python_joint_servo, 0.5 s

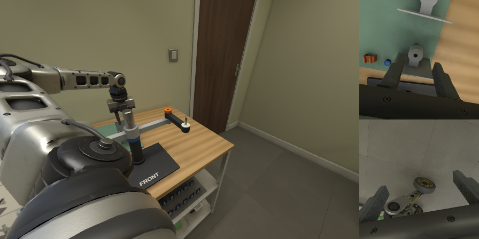R joints 91 134 -124 122 -110 62 -128, 100 -499 718, 0 0 -100, -87 -50 0, 110. L joints 54 123 -71 89 104 -76 -124, 169 669 912, 0 9 -100, 100 -5 0, 48. Torso joints 327. Base. Head 55 30. Camera 92 74 1225, 50 71 -50, 82 -57 0
right.servo_j([1.583, 2.345, -2.167, 2.122, -1.916, 1.085, -2.228])
right.gripper.move(0.110)
left.servo_j([0.941, 2.138, -1.233, 1.559, 1.822, -1.320, -2.160])
left.gripper.move(0.048)
torso.move(0.327)
base.move(0.000, 0.000, 0.000)
head.move(0.960, 0.522)

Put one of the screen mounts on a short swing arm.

right.servo_j([1.582, 2.345, -2.167, 2.123, -1.917, 1.085, -2.227])
left.servo_j([0.945, 2.119, -1.300, 1.550, 1.804, -1.254, -2.147])
